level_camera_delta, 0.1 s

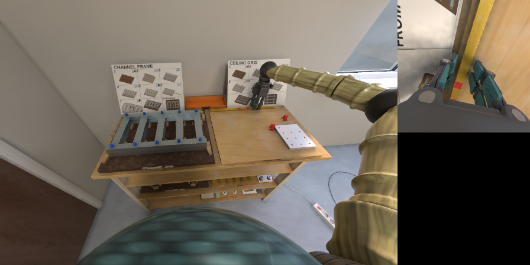R 382 515 753, -1 100 -1, 8 -1 -100, 36. Base. Head 0 46. Camera 553, 0 72 70, 100 0 0

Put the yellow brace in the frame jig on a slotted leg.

R501508500500500500500 B500500500
